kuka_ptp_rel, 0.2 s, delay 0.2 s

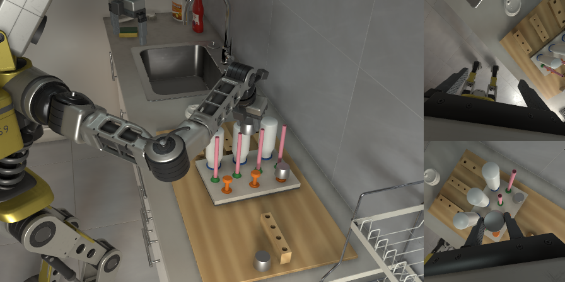R joints 69 86 -52 95 -88 82 -3, 446 -481 240, 40 9 -91, 21 -98 0, 43. L joints 134 0 -102 67 -46 98 -115, 400 -50 396, 0 0 -100, 0 -100 0, 110. Torso joints 384. Base. Camera -454 -1072 949, 63 51 -58, 64 -77 2

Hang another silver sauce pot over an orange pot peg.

R: PTP_REL {A1 -5.21, A2 0.96, A3 -3.39, A4 -0.07, A5 0.94, A6 -8.52, A7 -1.50}
R: GRIP(39.0)
L: PTP_REL {A1 -0.03, A2 -0.05, A3 -0.01, A4 -0.08, A5 -0.01, A6 0.01, A7 -0.03}
